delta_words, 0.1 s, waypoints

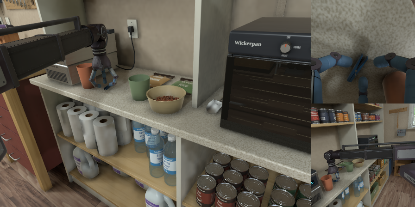R -261 370 952, 0 100 0, -96 0 29, 42, tips 0 -30 133, 25 14 133, -25 14 133. Camera 387, -2 45 89, 100 5 0

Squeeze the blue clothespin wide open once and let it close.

R down 4 tipaway 0 open 1t500500500i500500500m500500500
